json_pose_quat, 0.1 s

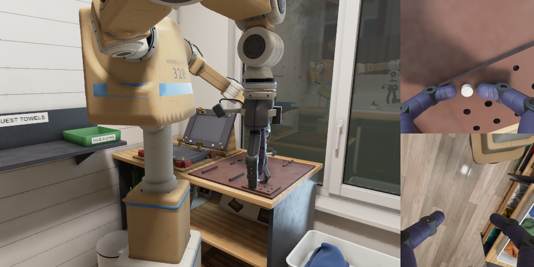R 323 -332 1132, 0 0 -100, 17 99 0, 61, tips 0 -39 146, 0 38 147. L 351 293 876, 1 0 -100, 61 -79 1, 23, tips 0 20 130, 0 -20 130. Base. Camera 308 -832 1310, -18 96 -19, 98 19 0
{"right": {"position": [0.323, -0.332, 1.132], "rotation": [0.000, -0.085, -0.996, 0.000], "gripper": 0.061, "thumb": [0.000, -0.039, 0.146], "index": [0.000, 0.038, 0.147]}, "left": {"position": [0.351, 0.293, 0.876], "rotation": [0.002, 0.946, 0.323, 0.002], "gripper": 0.023, "thumb": [0.000, 0.020, 0.130], "index": [0.000, -0.020, 0.130]}, "base": [0.000, 0.000, 0.000]}

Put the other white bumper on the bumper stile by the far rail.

{"right": {"position": [0.323, -0.331, 1.132], "rotation": [0.001, -0.085, -0.996, 0.000], "index": [0.000, 0.039, 0.147]}, "left": {"position": [0.350, 0.293, 0.873], "rotation": [0.002, 0.946, 0.323, 0.001], "gripper": 0.015, "thumb": [0.000, 0.015, 0.130], "index": [0.000, -0.011, 0.131]}}
